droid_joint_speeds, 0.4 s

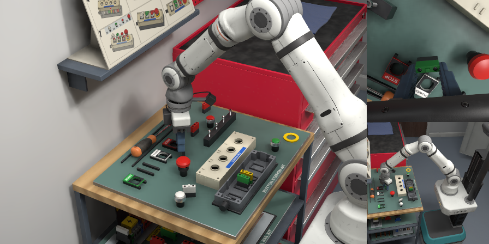R joints 10 37 99 0 43 -49, 608 -99 864, 1 0 -100, -62 79 -1, 33. Torso joints 462. Base. Camera -116 1024 1799, 45 -71 -54, -85 -52 -3

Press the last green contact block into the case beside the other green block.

[-0.02, -0.43, 0.58, 0.00, -0.15, -0.70, 1.00, 0.000, 0.000, 0.000, 0.000]
